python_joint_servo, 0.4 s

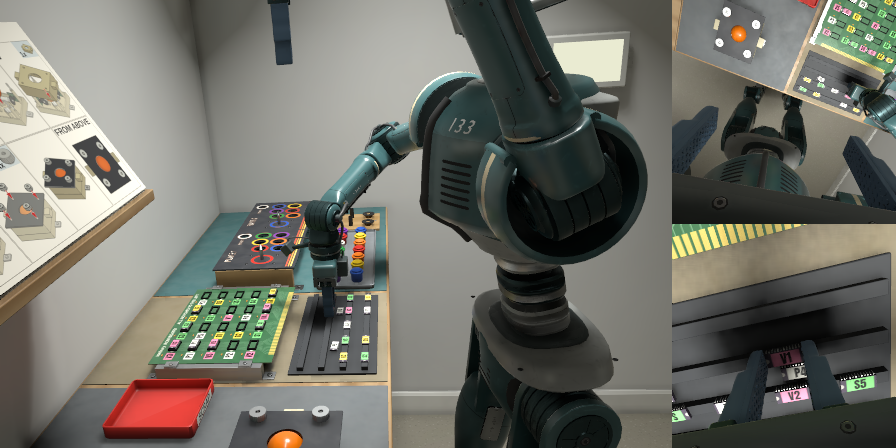R joints 37 70 -70 123 -121 74 -117, 311 -290 889, 0 0 -100, -14 -99 0, 31. L joints 157 4 -117 68 -23 103 -125, 353 0 1438, 0 0 -100, 0 -100 0, 110. Torso joints 506. Base. Camera 339 830 1482, -5 -94 -34, -100 7 -7
right.servo_j([0.650, 1.224, -1.225, 2.153, -2.117, 1.295, -2.047])
right.gripper.move(0.031)
left.servo_j([2.732, 0.070, -2.040, 1.195, -0.405, 1.792, -2.176])
left.gripper.move(0.110)
torso.move(0.506)
base.move(0.000, 0.000, 0.000)

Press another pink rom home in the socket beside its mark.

right.servo_j([0.666, 1.236, -1.213, 2.178, -2.096, 1.318, -2.041])
right.gripper.move(0.015)
